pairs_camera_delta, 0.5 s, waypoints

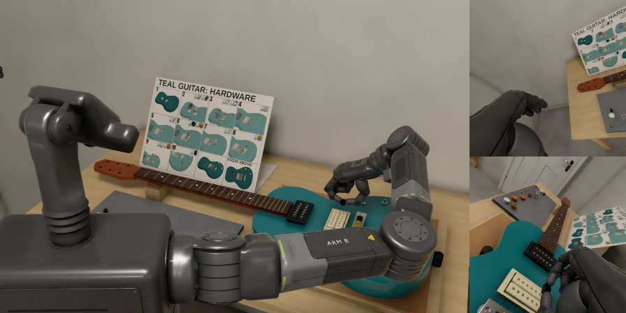R 270 117 1185, -8 83 54, -92 -28 28, 3, tips 17 34 106, 18 58 108, 6 44 63, -10 42 56, -22 42 51. L -518 -152 980, 3 86 51, -1 51 -86, 96, tips 15 12 123, 21 -106 124, 4 -106 125, -13 -107 122, -28 -104 102. Base. Camera 817, -2 -86 -51

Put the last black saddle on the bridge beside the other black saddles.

R: position x=+50 y=+24 z=+11 rotation rx=-0.3 ry=+0.2 rz=-0.4 grip=-2 thumb thumb_x=+0 thumb_y=+5 thumb_z=-2 index index_x=+1 index_y=-5 index_z=-2 middle middle_x=+0 middle_y=+0 middle_z=+0 ring ring_x=+0 ring_y=+0 ring_z=+0 little little_x=+0 little_y=+0 little_z=+0 | L: position x=+0 y=+0 z=+0 | base forward=+0 left=+0 turn_left=+0.0
